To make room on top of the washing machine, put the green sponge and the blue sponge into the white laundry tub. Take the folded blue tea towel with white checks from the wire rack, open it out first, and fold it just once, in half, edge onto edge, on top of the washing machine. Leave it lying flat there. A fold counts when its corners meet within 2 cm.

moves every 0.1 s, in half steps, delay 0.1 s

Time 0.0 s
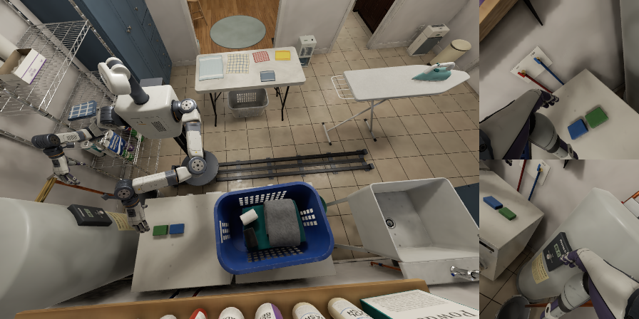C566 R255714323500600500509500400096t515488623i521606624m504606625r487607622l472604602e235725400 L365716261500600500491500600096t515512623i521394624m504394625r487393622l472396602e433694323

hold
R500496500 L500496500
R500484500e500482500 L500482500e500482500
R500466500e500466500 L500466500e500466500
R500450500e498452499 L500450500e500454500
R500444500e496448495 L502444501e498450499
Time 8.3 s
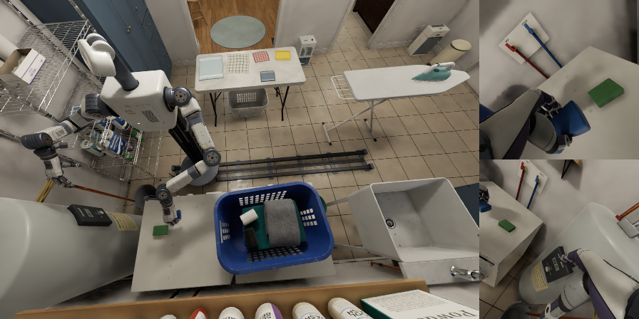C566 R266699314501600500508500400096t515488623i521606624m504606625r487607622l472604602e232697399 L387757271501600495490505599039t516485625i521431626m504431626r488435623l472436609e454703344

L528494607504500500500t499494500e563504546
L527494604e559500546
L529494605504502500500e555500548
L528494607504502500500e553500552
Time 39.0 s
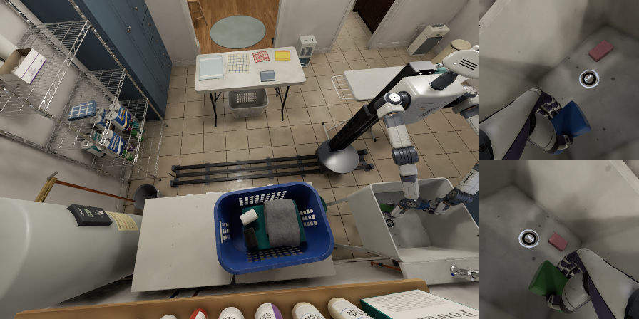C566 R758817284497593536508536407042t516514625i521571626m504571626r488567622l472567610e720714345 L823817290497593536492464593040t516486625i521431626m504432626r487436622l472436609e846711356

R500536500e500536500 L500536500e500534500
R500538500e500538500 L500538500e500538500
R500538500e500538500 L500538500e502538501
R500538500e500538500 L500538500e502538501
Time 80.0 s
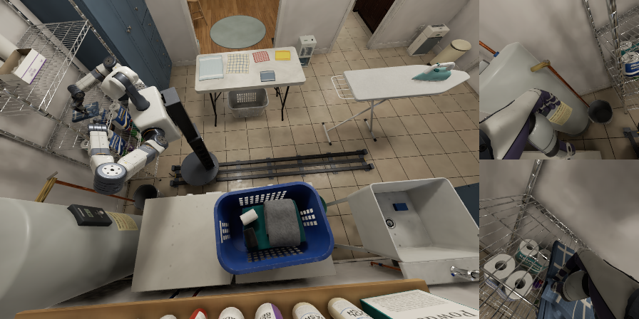C566 R171750466500600500401500485000t515536625i517552626m506544564r491540558l479540552e261689520 L294706349500600500590501543080t515501624i521406626m504405626r488405621l473406608e366645293

R507456500m500501499l500501499
R509458501r500501499
R508464502l500501499
R503474502r500502499
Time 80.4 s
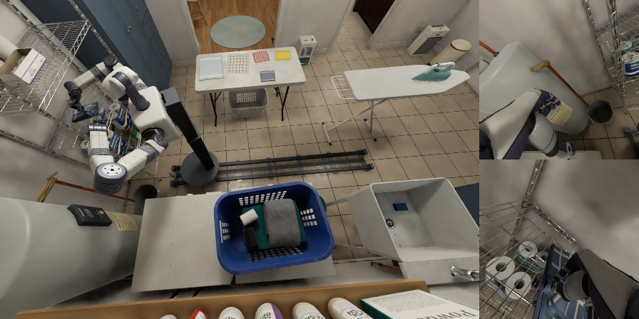C566 R173743465500600500401500485000t515536625i517552626m506545563r490541557l478541551e262688521 L294706349500600500590501543080t515501624i521406626m504405626r488405621l473406608e366645293

hold
hold
hold
hold
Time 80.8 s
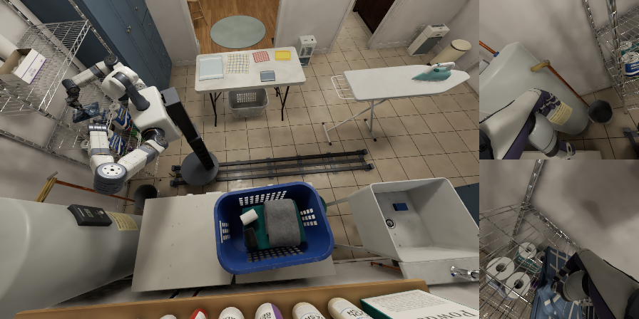C566 R173740466500600500401500485000t515536625i517552626m506545563r490543556l478542551e262688522 L294706349500600500590500543080t515501624i521406626m504405626r488405621l473406608e366645293

hold
R513498498
R527494497499500502500
R544490496498500503500
R558486497498500503500
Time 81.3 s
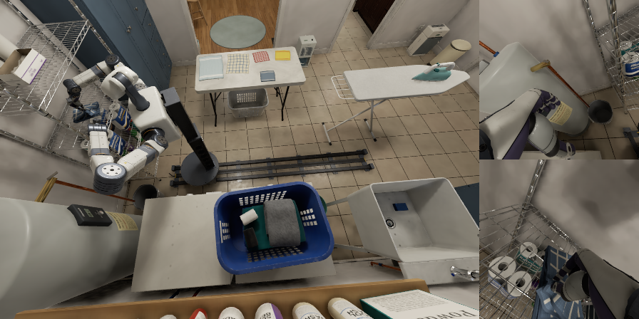C566 R178739465499600499401499485000t515536625i517552626m506545563r490543556l478542551e265689524 L294706349500600500590500543080t515501624i521406626m504405626r488405621l473406608e366645293

R570484495497500505500
R581482492497500505500
R594476486497500505500
R603470479497500505500
